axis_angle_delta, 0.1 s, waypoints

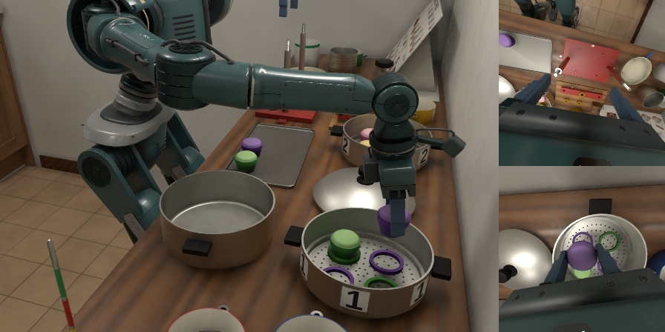R 629 -351 104, 16 3 -99, 19 -98 0, 51. L 282 281 298, 0 0 -100, 0 100 0, 110. Base. Camera 601 -1021 552, -27 83 -49, 95 32 0

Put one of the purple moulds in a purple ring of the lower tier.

right position: 0.1 0.2 -5.0; gripper: 4.9
left position: -0.1 0.0 0.0
base: 0.0 0.0 0.0
